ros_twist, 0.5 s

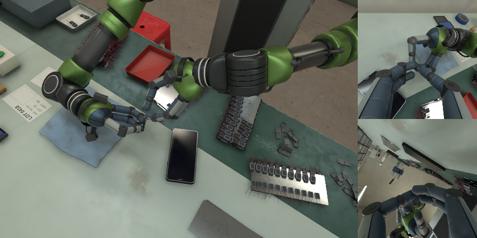R 402 -61 90, -39 89 -23, -68 -45 -58, 0, tips 0 -11 129, 12 0 127, -12 11 131. L 376 -56 139, 58 -40 -71, -43 -89 15, 7, tips 0 13 146, 12 -11 146, -12 -12 146. Camera 637 151 621, -49 -25 -84, -56 82 9

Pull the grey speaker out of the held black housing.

right_twist: {linear: {x: 0.000, y: 0.000, z: 0.000}, angular: {x: 0.00, y: 0.00, z: 0.00}}
right_gripper: {position: 0.000}
right_thumb: {thumb_x: 0.000, thumb_y: 0.000, thumb_z: 0.000}
right_index: {index_x: 0.000, index_y: 0.000, index_z: 0.000}
right_middle: {middle_x: 0.000, middle_y: 0.000, middle_z: 0.000}
left_twist: {linear: {x: 0.012, y: -0.006, z: -0.012}, angular: {x: 0.00, y: 0.00, z: 0.00}}
left_gripper: {position: 0.007}
left_thumb: {thumb_x: 0.000, thumb_y: 0.000, thumb_z: 0.000}
left_index: {index_x: 0.000, index_y: 0.000, index_z: 0.000}
left_middle: {middle_x: 0.000, middle_y: 0.000, middle_z: 0.000}
